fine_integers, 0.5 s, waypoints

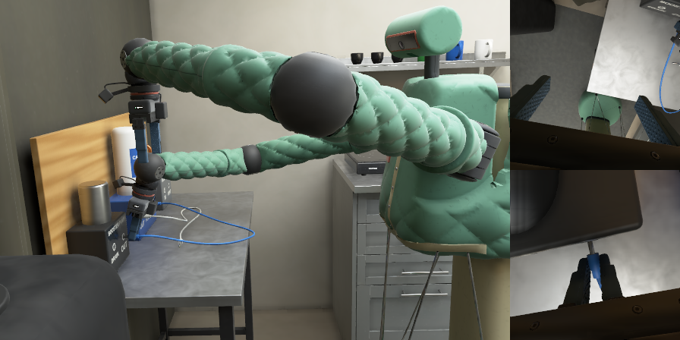R 917 9 82, 31 0 -95, -1 -100 0, 14. L 784 246 362, 0 0 -100, 0 -100 0, 110. Base. Camera 521 1230 523, 3 -98 -21, -100 -2 -4
91723,857,8177,-30988,132,-4950,1361,78407,24583,36170,-31412,1,25,11000,0,0,0

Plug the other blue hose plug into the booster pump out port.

93916,861,8121,-31054,132,-5034,0,78463,24579,36134,-31404,0,18,11000,2,0,3
